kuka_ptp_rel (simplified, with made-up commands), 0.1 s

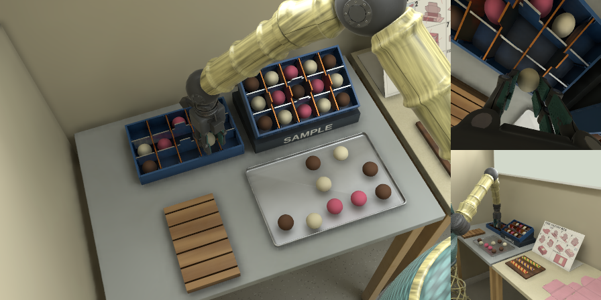R joints 130 2 16 94 -21 -40 33, 796 -96 945, 0 0 -100, -13 -99 0, 38. Torso joints 663. Base. Camera 180 387 2100, 41 -35 -84, -72 -69 -6

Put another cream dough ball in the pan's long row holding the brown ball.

GRIP(37.1)
